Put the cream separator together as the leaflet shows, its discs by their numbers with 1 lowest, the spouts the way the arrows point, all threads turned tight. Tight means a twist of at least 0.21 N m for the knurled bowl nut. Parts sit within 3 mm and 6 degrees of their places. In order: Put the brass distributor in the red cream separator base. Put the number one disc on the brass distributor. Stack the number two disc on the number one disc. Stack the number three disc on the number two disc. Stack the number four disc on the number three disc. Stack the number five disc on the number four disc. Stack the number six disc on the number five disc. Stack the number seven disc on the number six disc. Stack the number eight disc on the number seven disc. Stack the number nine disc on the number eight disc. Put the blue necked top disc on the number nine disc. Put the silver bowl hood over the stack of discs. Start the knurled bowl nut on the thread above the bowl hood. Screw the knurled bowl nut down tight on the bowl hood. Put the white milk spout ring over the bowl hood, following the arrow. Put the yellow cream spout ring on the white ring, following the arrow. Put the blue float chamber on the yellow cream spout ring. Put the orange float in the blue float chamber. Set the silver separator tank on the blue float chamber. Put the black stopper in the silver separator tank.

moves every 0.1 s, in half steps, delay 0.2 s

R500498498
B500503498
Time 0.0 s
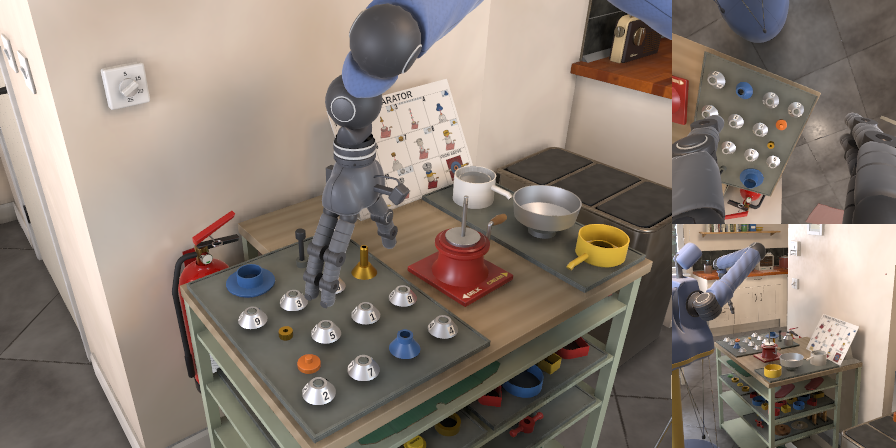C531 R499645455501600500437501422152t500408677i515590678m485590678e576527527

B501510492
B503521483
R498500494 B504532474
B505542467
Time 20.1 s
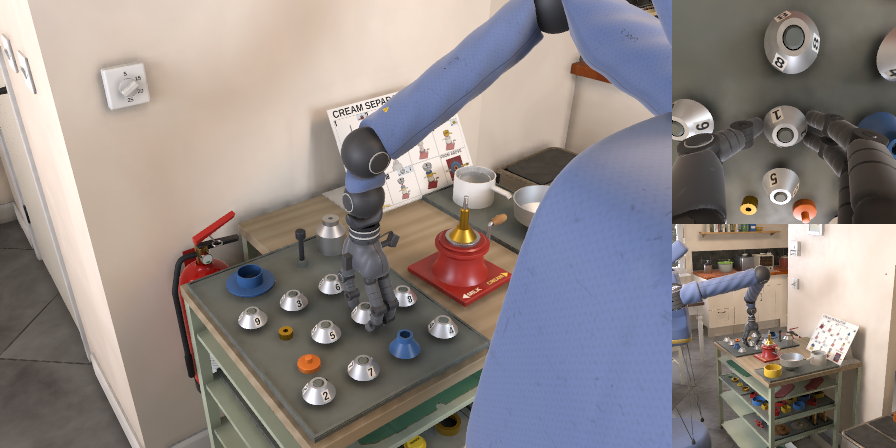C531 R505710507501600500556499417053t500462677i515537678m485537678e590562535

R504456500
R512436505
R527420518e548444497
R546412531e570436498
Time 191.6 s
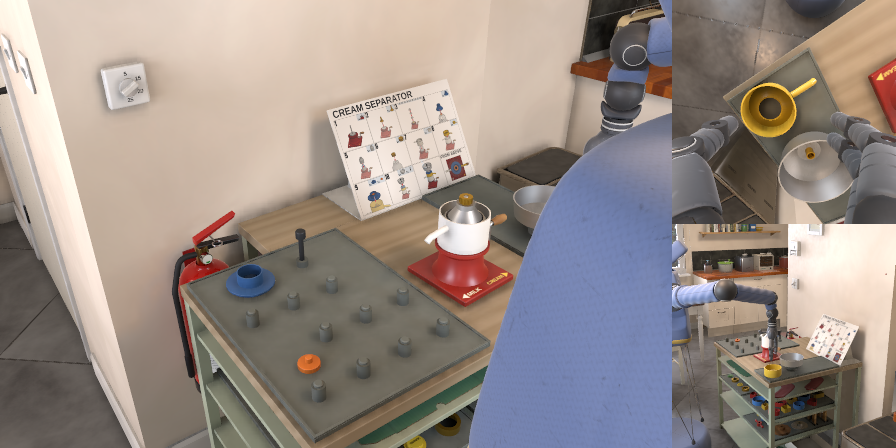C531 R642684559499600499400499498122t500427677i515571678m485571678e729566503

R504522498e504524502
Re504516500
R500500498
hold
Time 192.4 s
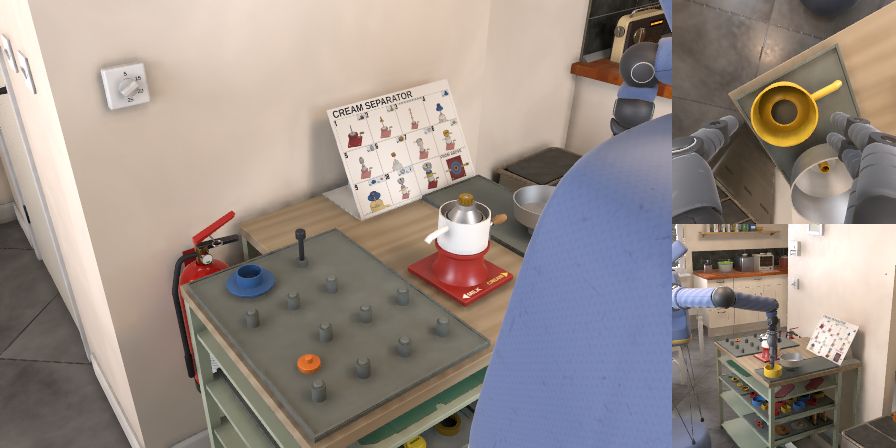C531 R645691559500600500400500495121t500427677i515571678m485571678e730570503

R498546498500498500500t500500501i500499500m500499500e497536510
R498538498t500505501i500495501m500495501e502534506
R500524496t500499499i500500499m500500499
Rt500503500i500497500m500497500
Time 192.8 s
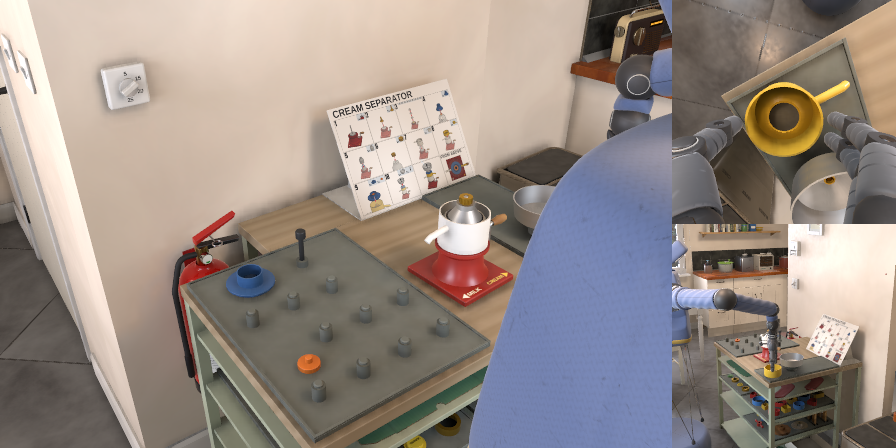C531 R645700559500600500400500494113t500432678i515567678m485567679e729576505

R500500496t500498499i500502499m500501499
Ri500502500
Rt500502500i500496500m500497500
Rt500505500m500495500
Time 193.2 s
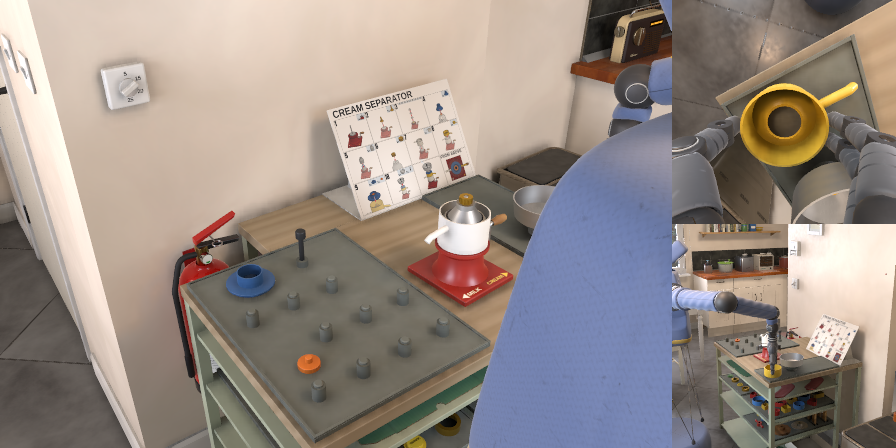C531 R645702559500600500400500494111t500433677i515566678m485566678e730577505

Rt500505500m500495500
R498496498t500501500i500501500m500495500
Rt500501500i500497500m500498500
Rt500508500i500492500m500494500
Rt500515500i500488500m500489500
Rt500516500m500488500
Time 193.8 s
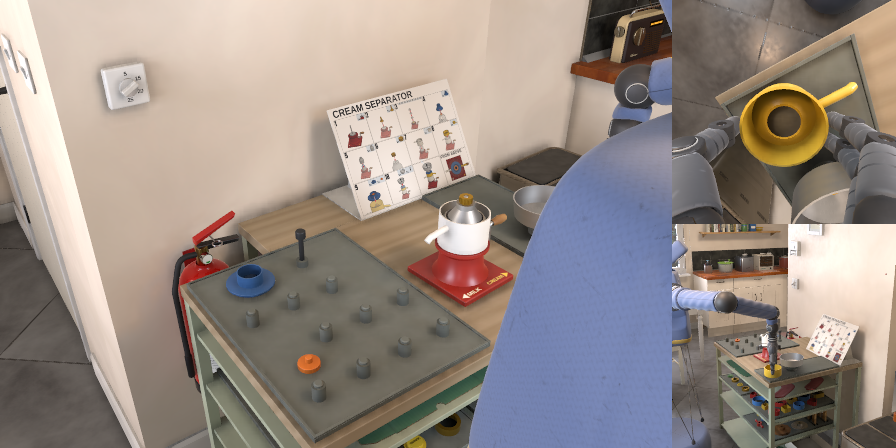C531 R645702559500600500400500494104t500435677i515562678m485562678e730577505

Rt500517500i500487500m500486500
Ri500486500
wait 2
R498490498
R498482498
R500470498
R500454496
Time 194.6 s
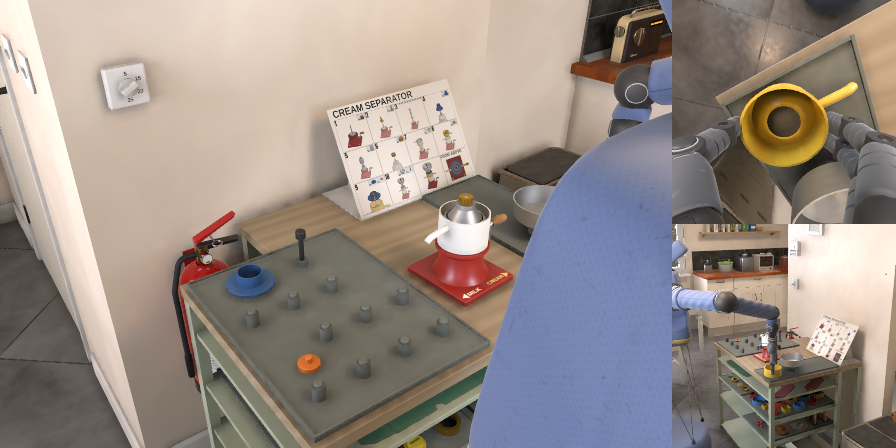C531 R645702559500600500400500494102t500436677i515561678m485561678e730576505

R498428496
R494406496500496500500e505474488
R478398495500480500500e492462498
R458400492500458498500e481458509
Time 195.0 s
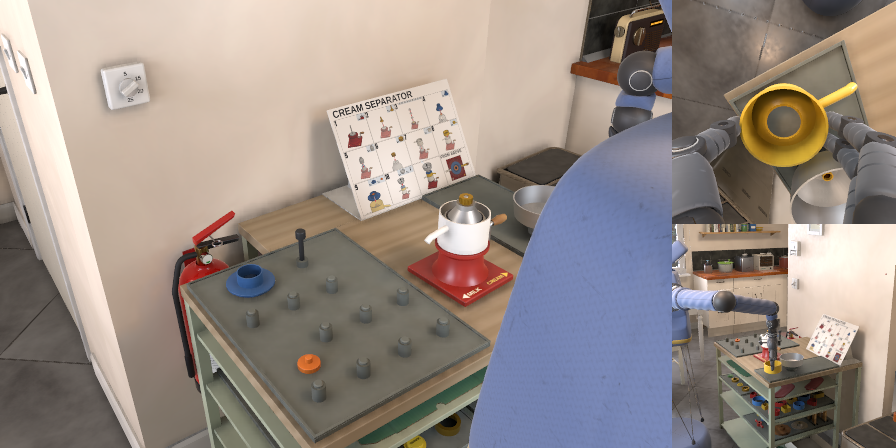C531 R645691559500600500400500494102t500436677i515561678m485560678e732573502

R441416488498440498500e467456522
R431434488498428498500e456456529
R427450488500424498500e454460531
R427458486500422500500e454464529
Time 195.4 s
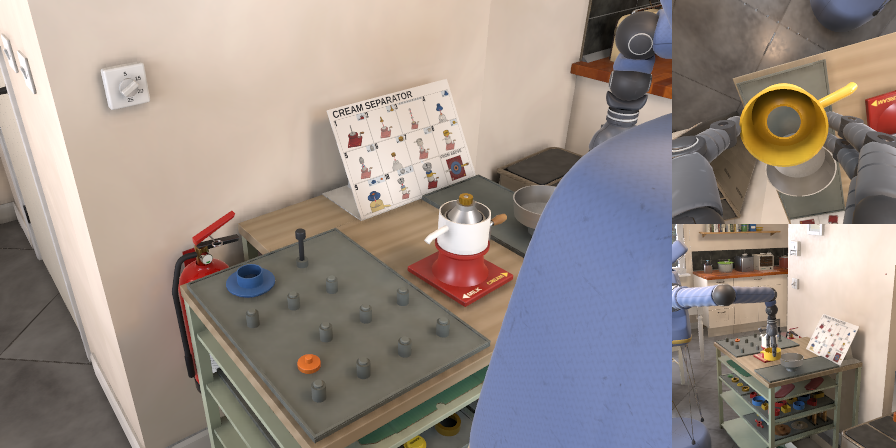C531 R636672558500600500408500461102t500436677i515561678m485560678e725563505

R429464486500422500500e454466527
R429466486500424500500e450468527
R427466488500424500500e450468527
R427468488498424500500e448468527
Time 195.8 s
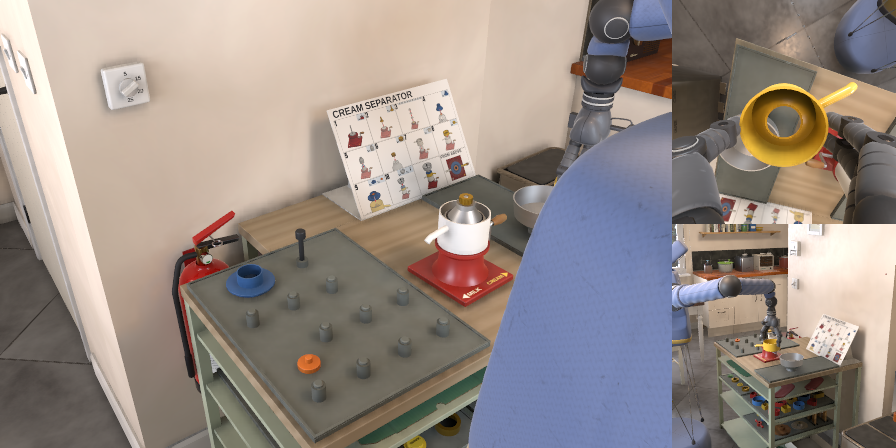C531 R621665555501600500444501417102t500436677i515561678m485560678e715555511

R429468486500424500500e449466523
R429468486500424500500e451470521
R429468486500422500500e447470521
R427470486500422500500e445470521
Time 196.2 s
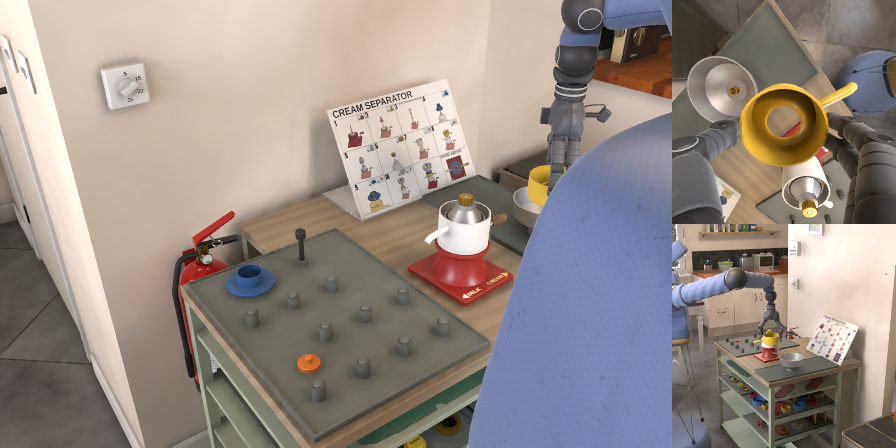C531 R606658553501600500497500400102t500436677i515561678m485560678e702547517

R427468486500424500500e443470519
R429468486500424500500e443470517
R429470486500424500500e443470515
R429468486500422500500e441470513
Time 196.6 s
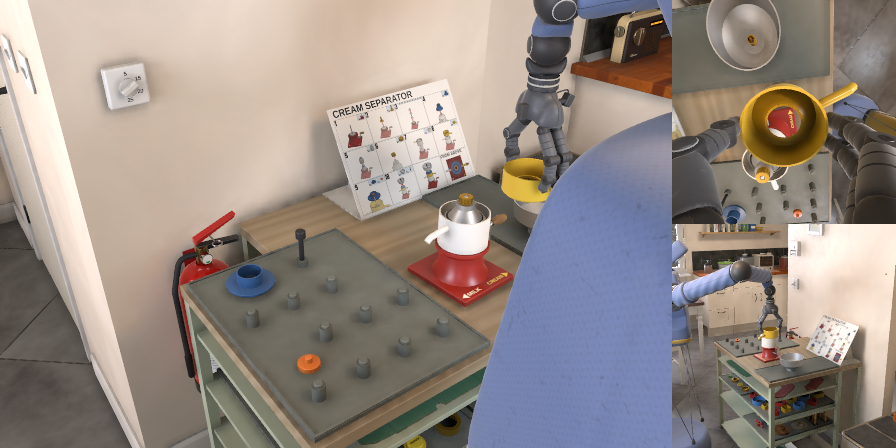C531 R591653550501600500552500414102t500436677i515561678m485560678e689539521

R429470486500424500500e441472511
R427472486500424502500e441472509
R429480488500424502500e439476510
R433488488500428500500e441482511
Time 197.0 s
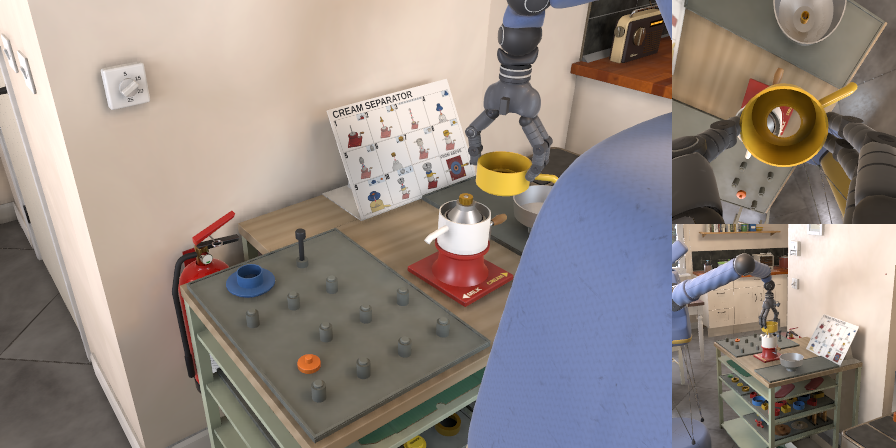C531 R576647548501600500590499456102t500436677i515561678m485560678e675532523

R445506489500440500500e449494513
R456518491500454500500
R476522495500474502500
R490520495502490502500
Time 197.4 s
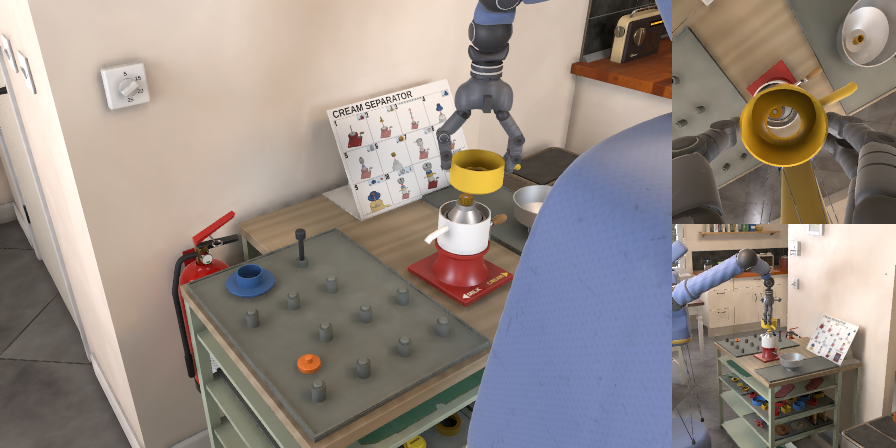C531 R563647546501600499600499503102t500436677i515561678m485560678e663529525

R498510496
hold
R498496496
hold
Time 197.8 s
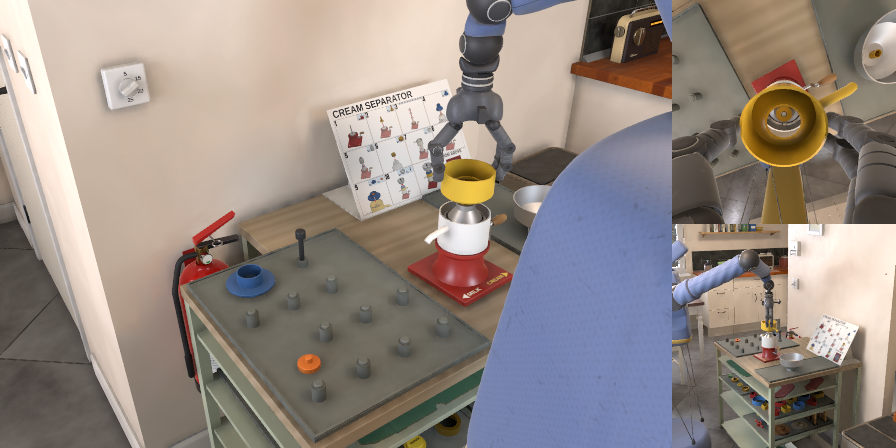C531 R561651546500600500599500511102t500436677i515561678m485560678e663530526

R500498498
R500506500500498500500
R500520500500496500500
R498536498500496500500
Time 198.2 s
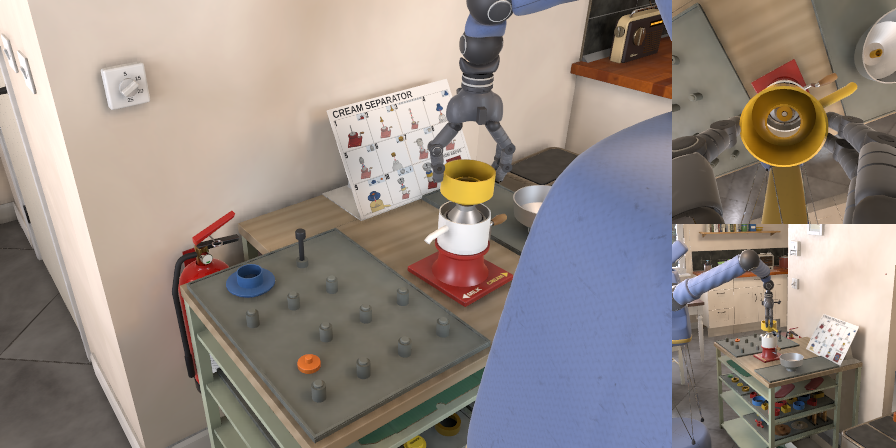C531 R561651546500600500599500511102t500436677i515561678m485560678e663531526

R498546498
R498540496e493522512
R498528496
R500516496
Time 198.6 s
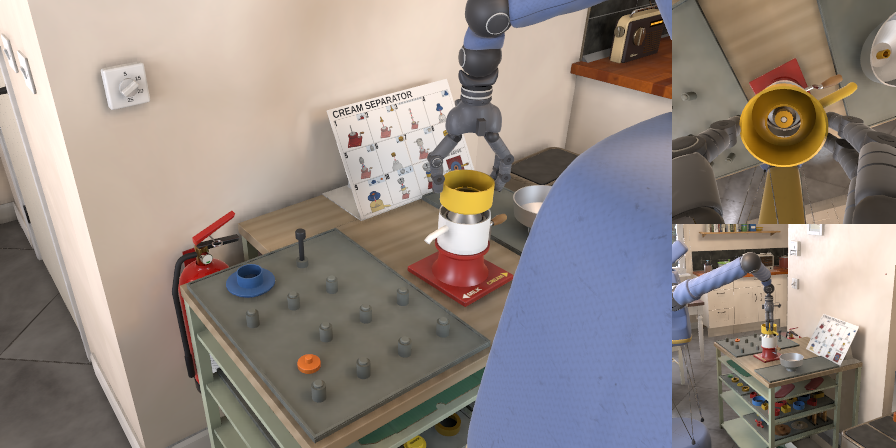C531 R561659546500600500599500513102t500436677i515561678m485560678e662535529

R500510498
R500504498
R498500498
hold
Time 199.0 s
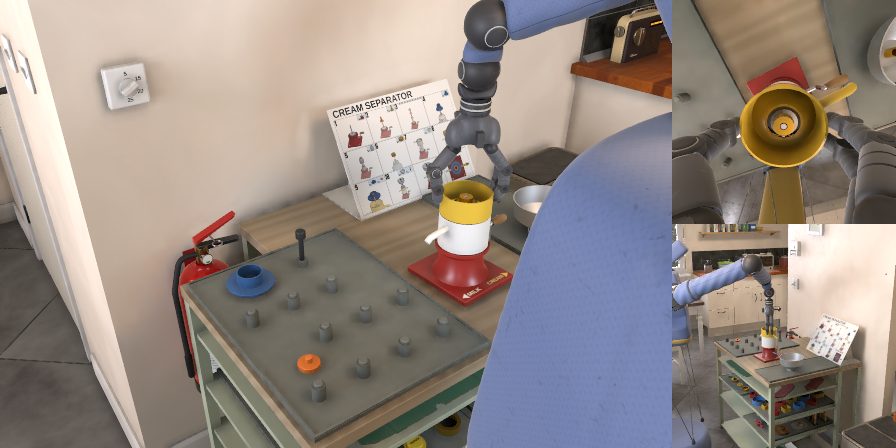C531 R561664546500600500599500513102t500436677i515561678m485560678e661537530

hold
hold
hold
hold
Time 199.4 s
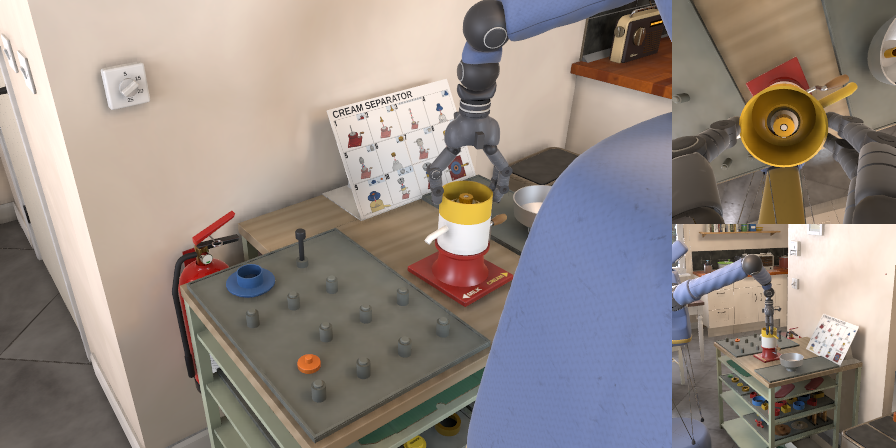C531 R561664546500600500599500513103t500435677i515561678m485561678e661537530

Rt500513500i500491500m500491500
Rt500504500i500497500m500497500
Rt500499500i500501500m500501500
Rt500498500i500502500m500502500
Rt500497500i500503500m500503500
R498498498t500496500i500504500m500504500
Rt500495500i500506500m500507500
Rt500497500
Rt500499500m500503500
hold
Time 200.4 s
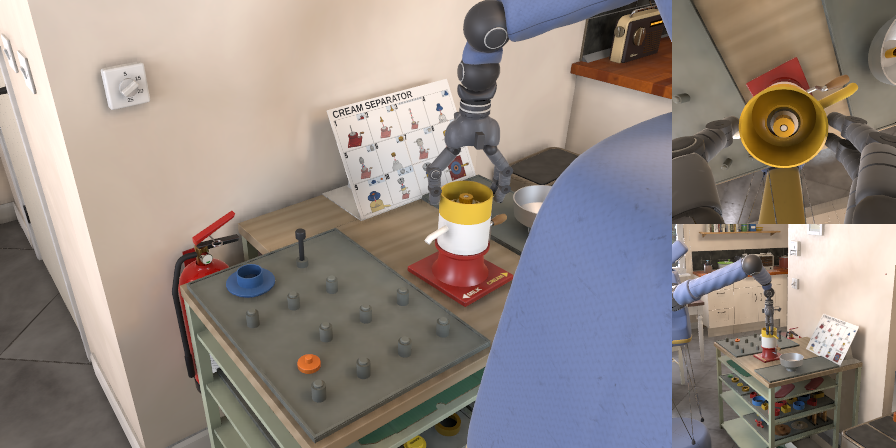C531 R561664546500600500599500513116t500429677i515568678m485568678e661537530

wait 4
R500486498
R500470498
R498442496
R490424495t500506500i500495500m500495500
R456432493500504498500t500514500i500487500m500487500e465464490
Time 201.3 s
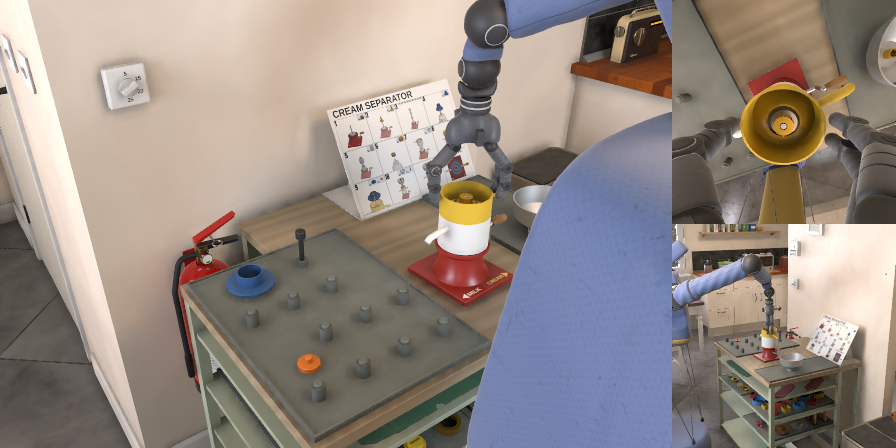C531 R561660546500600500599500513116t500430677i515568678m485568678e662535528

R420456493500510498500i500487500m500487500e426474504
R398492492500512498500i500487500m500487500e403496516
R392514494500514500500t500503500i500489500m500489500e401514520
R394528492500514500500t500503500i500495500m500495500e401524520
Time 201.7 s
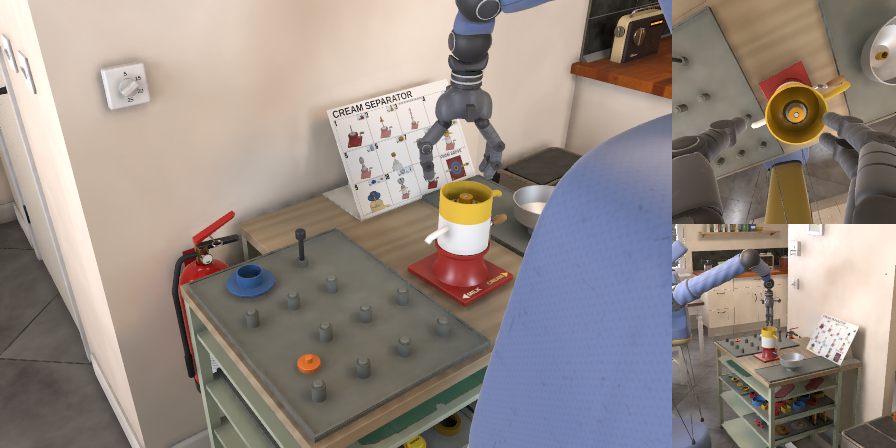C531 R552649545500600500599500510095t500441677i515558678m485558678e654529527

R396528492500514502500t500506500i500495500m500495500e401526518
R396530492500514502500t500508500
R394530492500514502500t500505500i500493500m500493500
R394532492502512500500i500499500m500499500
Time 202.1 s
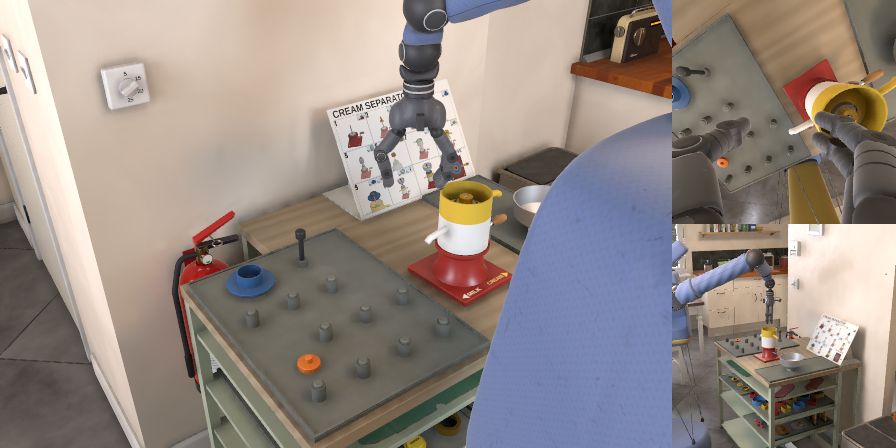C531 R527655545501600499600499498079t500447677i515548678m485548678e627533531

R394532492502512500500t500507499i500495500m500495500
R394532492502514502500t500502500i500502500m500502500
R394530492502514502500e400536494
R396530492502514502500e399536488
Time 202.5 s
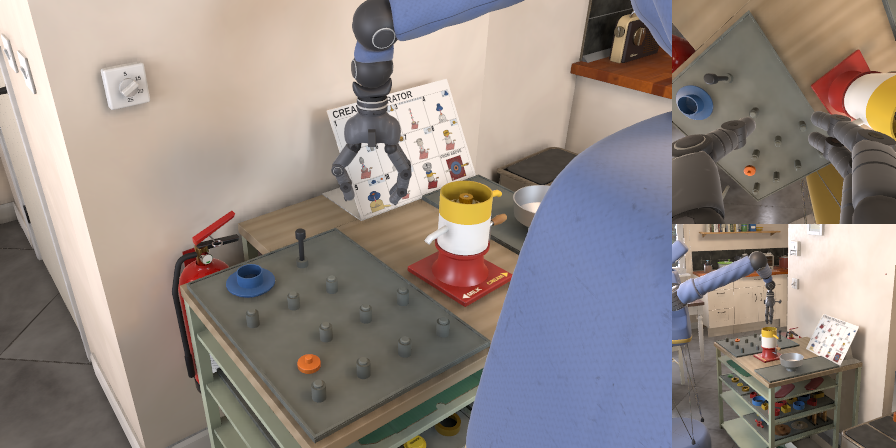C531 R508661543501600499600499490070t500452677i515544678m485545678e610538532

R396530492502514502500e399538484
R396532492500514502500t500499500
R394530494502512502500
R394532492502512500500
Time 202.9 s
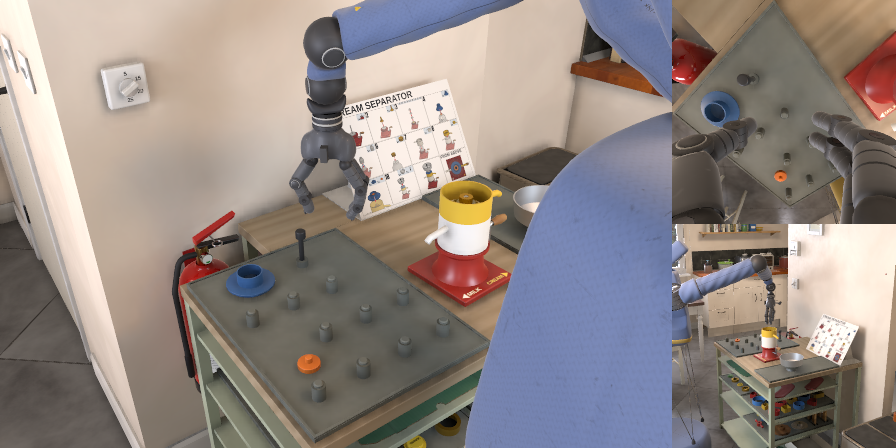C531 R486668542501600499598499480071t500453677i515546678m485546678e588546529

R396534492502514500500
R400542492502514502500
R404548494502512502500
R418556495502510502500
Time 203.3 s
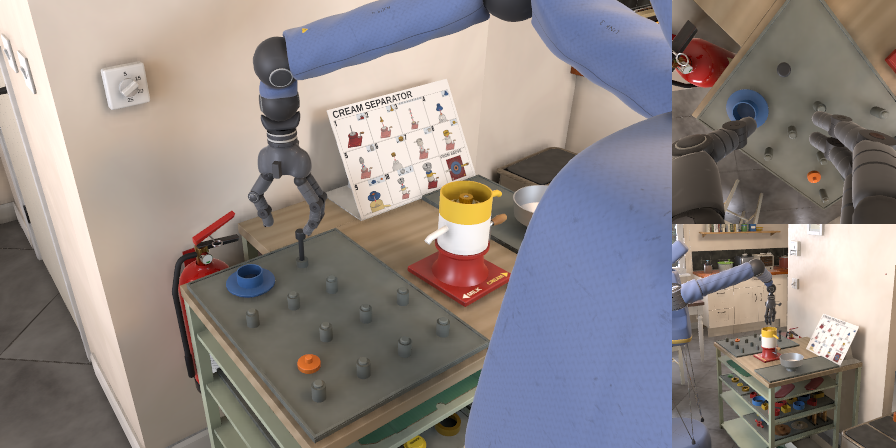C531 R464676541501600499595498470072t500452677i515546678m485546678e566555522

R432562494502508502500
R456562497502506502500
R476554499
R492538500502502500500
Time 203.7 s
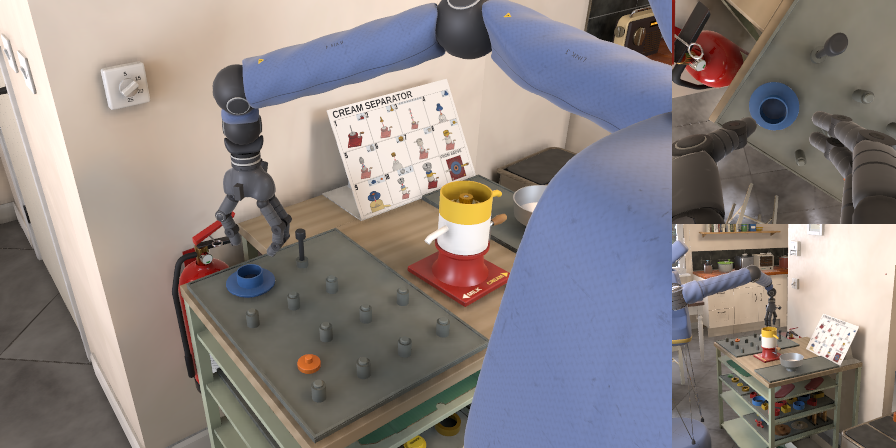C531 R444689539501600499593499462072t500452677i515546678m485546678e545571513

R498522500
R500508500
R502502498
hold
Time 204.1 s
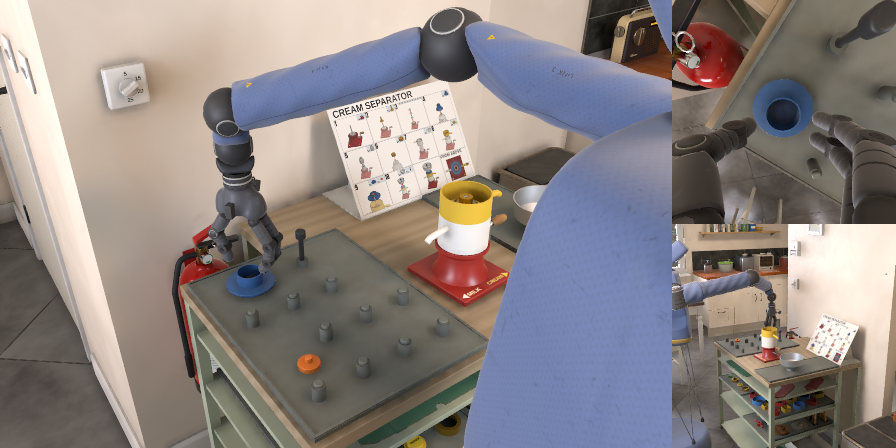C531 R442697540501600499592499461072t500452677i515546678m485546678e542576512

hold
hold
hold
R502496500
R504496500
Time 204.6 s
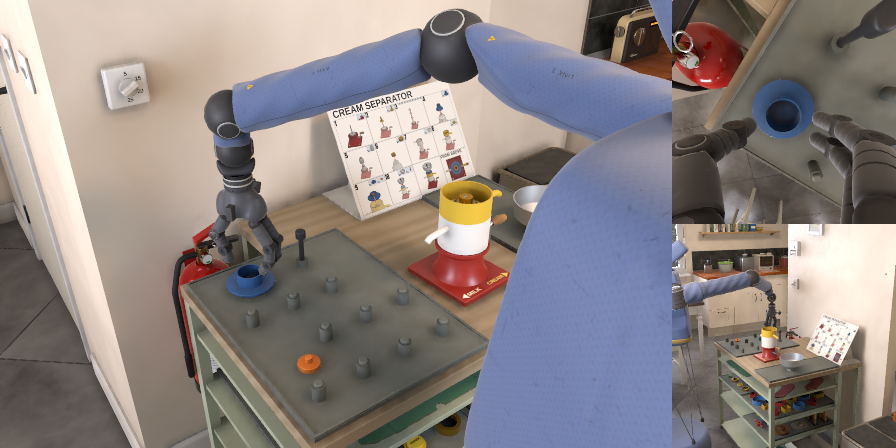C531 R442697539501600499592499461072t500452677i515546678m485546678e543576512

hold
hold
hold
R500508500t500501500i500499500m500499500
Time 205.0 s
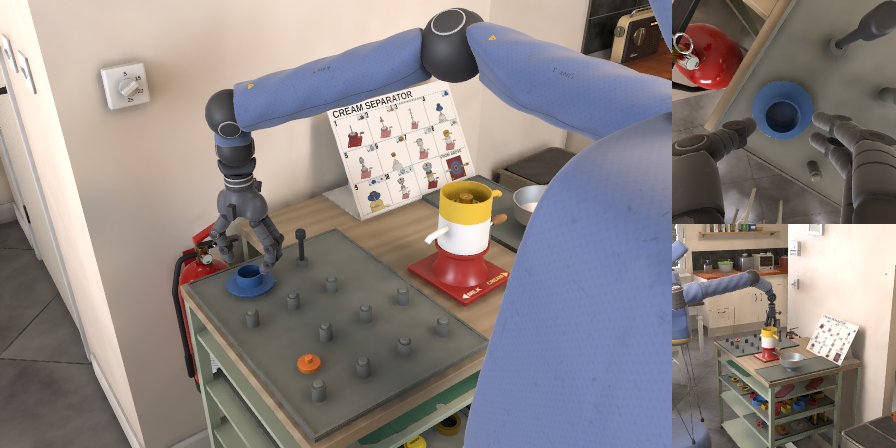C531 R442697540501600499592499461072t500452677i515546678m485546678e543576512

R498520504t500504499i500497500m500497500
R498532502t500503500
R500538500t500503500
R502532498502500502500t500507500i500494500m500494500
R500518498t500502500i500498500m500498500
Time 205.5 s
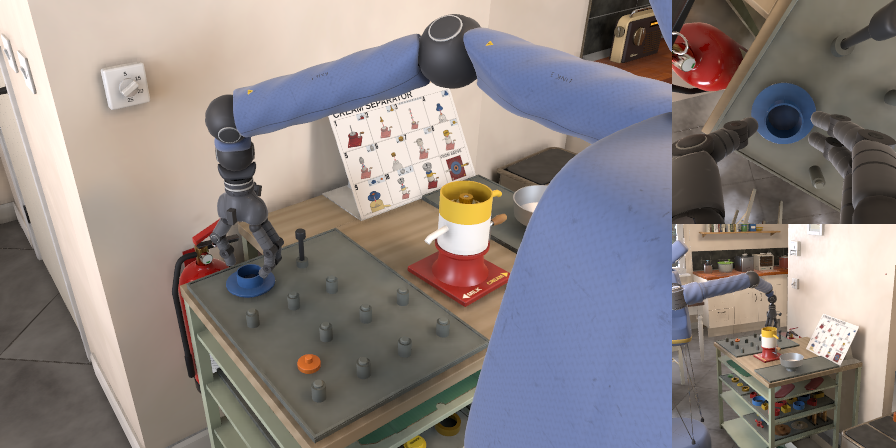C531 R442703541501600499592499461067t500455676i515544678m485544678e542580512

R500506498t500506499i500495499m500495499
Rt500498500i500501500m500501500
R502498498
Rt500504501i500496501m500496501
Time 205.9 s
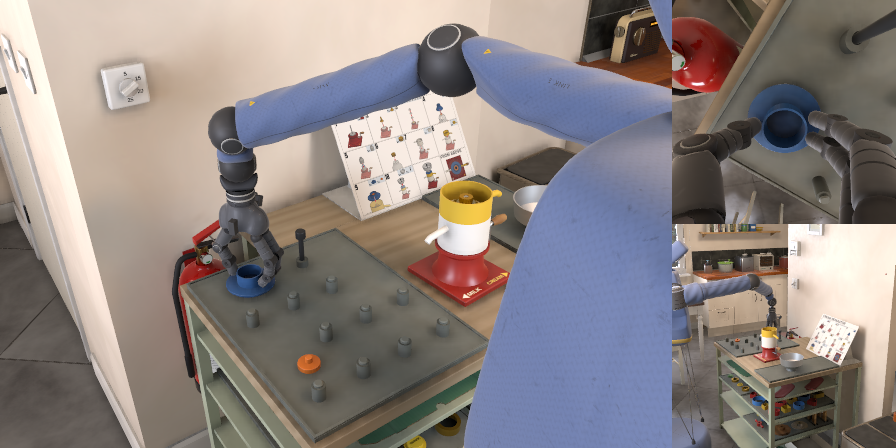C531 R442707541500600500592500461059t500459676i515540678m485541678e542582512

Rt500504500m500496500
Rt500505500m500495500
Rt500499500i500495500m500495500
Ri500499500
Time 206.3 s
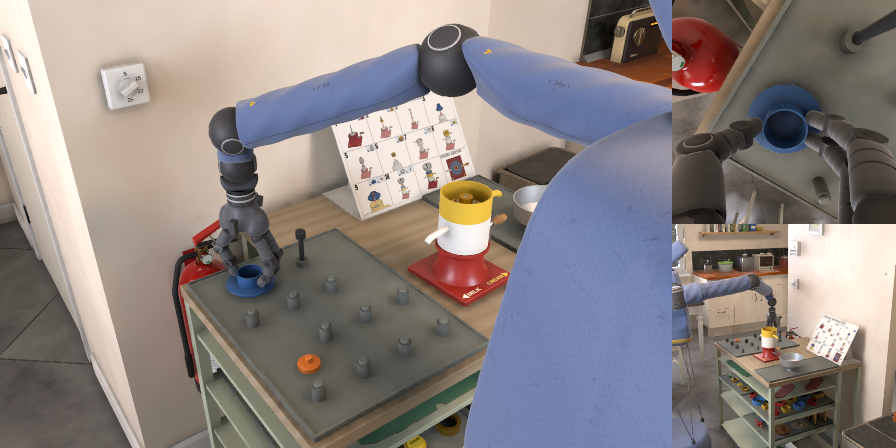C531 R442707541500600500592500461053t500461677i515537678m485537678e542582513

Rt500504499i500498499m500499500
Rt500510498i500495499m500497499
Rt500514497i500492498m500494498
Ri500491498m500492498
Rt500512497i500490498m500491498
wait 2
R500488498
R500476498
R502456498
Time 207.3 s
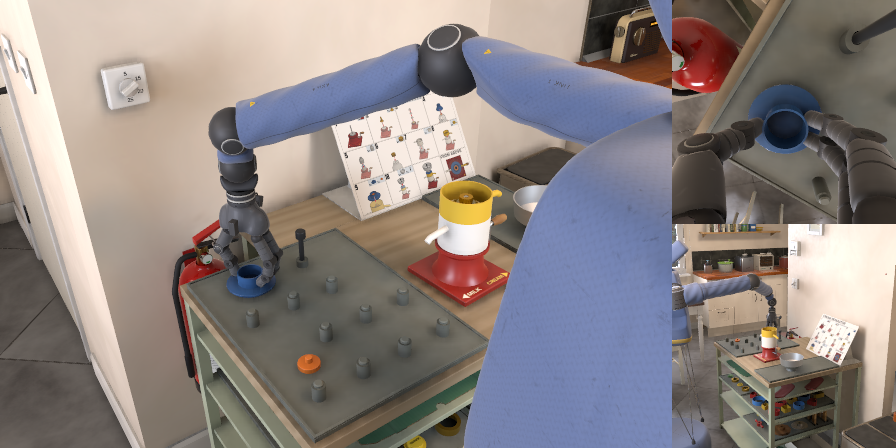C531 R442706541500600500592500461050t500463676i515536678m485536678e542582512

R504438498
R516416497500502500500
R532404496500504500500
R552404495500508500500e551432523
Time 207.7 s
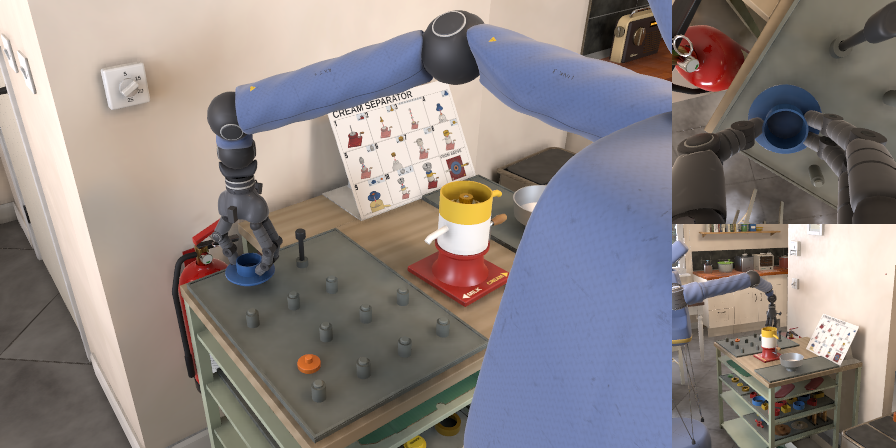C531 R443695541500600500592500461050t500463676i515536678m485536678e546574514

R568412496498512498500
R582426495498514498500
R591436493498514500500
R599446494498514500500
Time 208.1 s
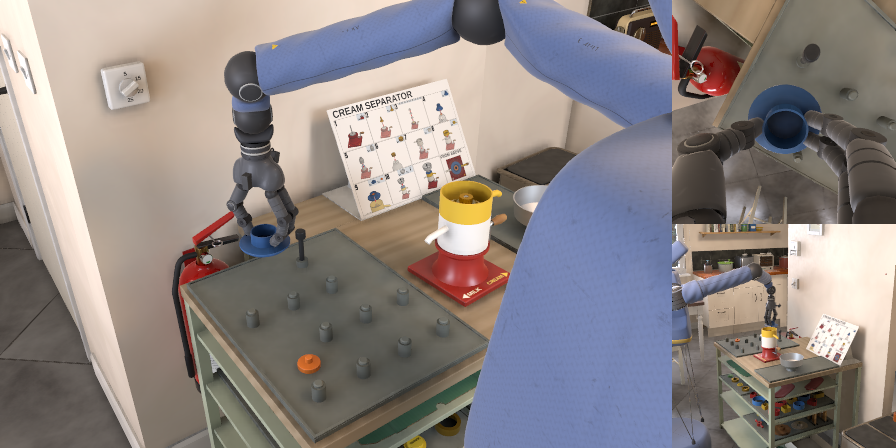C531 R456677540500600501589500454050t500463676i515536678m485536678e561559521

R603452494498516498500e594450530
R605460494498516498500e587440517
R605462492498516498500e593452518
R607464492498516498500e599472522
